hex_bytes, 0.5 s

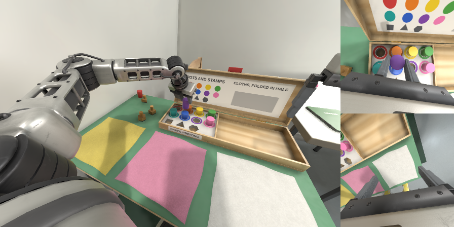R 332 152 180, 0 100 0, 81 0 -59, 110. L 80 281 502, 30 85 43, 82 0 -58, 37. Base. Head 36 36. Camera 401, 0 59 81, 100 0 0

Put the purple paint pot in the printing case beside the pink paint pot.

800800800800800800000726B4188A8A48046E3B50800800800800800
